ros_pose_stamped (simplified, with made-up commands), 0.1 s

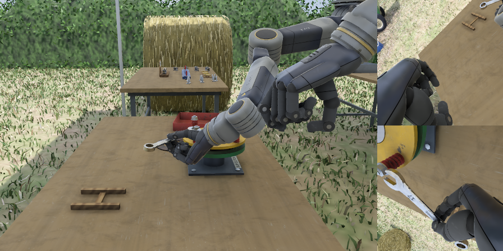R 626 -14 147, 84 -53 8, -1 -16 -99, 2, tips 15 40 124, 20 57 126, 6 57 126, -10 37 59, -21 38 55. L 428 340 273, 0 -1 -100, -99 17 0, 17, tips 17 -24 106, 17 -69 108, 7 -44 74, -10 -40 66, -21 -39 59. Base. Camera 603 805 424, -3 -96 -28, -100 3 -1
right_pose: {position: {x: 0.6262, y: -0.0136, z: 0.1473}, orientation: {x: -0.368, y: 0.571, z: -0.665, w: 0.310}}
right_gripper: {position: 0.0017}
right_thumb: {thumb_x: 0.0153, thumb_y: 0.0401, thumb_z: 0.1241}
right_index: {index_x: 0.0203, index_y: 0.0566, index_z: 0.1260}
right_middle: {middle_x: 0.0064, middle_y: 0.0569, middle_z: 0.1257}
right_ring: {ring_x: -0.0096, ring_y: 0.0374, ring_z: 0.0589}
right_little: {little_x: -0.0210, little_y: 0.0377, little_z: 0.0547}
left_pose: {position: {x: 0.4279, y: 0.3399, z: 0.2725}, orientation: {x: 0.643, y: -0.766, z: 0.003, w: 0.001}}
left_gripper: {position: 0.0171}
left_thumb: {thumb_x: 0.0172, thumb_y: -0.0243, thumb_z: 0.1060}
left_index: {index_x: 0.0170, index_y: -0.0691, index_z: 0.1077}
left_middle: {middle_x: 0.0065, middle_y: -0.0437, middle_z: 0.0742}
left_ring: {ring_x: -0.0098, ring_y: -0.0398, ring_z: 0.0660}
left_little: {little_x: -0.0210, little_y: -0.0387, little_z: 0.0593}
base: {forward: 0.0000, left: 0.0000, turn_left: 0.000}

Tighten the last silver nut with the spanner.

right_pose: {position: {x: 0.6266, y: -0.0103, z: 0.1473}, orientation: {x: -0.369, y: 0.571, z: -0.664, w: 0.310}}
right_gripper: {position: 0.0005}
right_thumb: {thumb_x: 0.0156, thumb_y: 0.0468, thumb_z: 0.1221}
right_index: {index_x: 0.0200, index_y: 0.0473, index_z: 0.1227}
right_middle: {middle_x: 0.0063, middle_y: 0.0562, middle_z: 0.1254}
right_ring: {ring_x: -0.0094, ring_y: 0.0376, ring_z: 0.0588}
right_little: {little_x: -0.0205, little_y: 0.0378, little_z: 0.0547}
left_pose: {position: {x: 0.4280, y: 0.3402, z: 0.2724}, orientation: {x: 0.643, y: -0.766, z: 0.003, w: 0.001}}
left_thumb: {thumb_x: 0.0173, thumb_y: -0.0244, thumb_z: 0.1060}
left_index: {index_x: 0.0169, index_y: -0.0690, index_z: 0.1077}
left_middle: {middle_x: 0.0065, middle_y: -0.0437, middle_z: 0.0743}
left_little: {little_x: -0.0207, little_y: -0.0386, little_z: 0.0592}
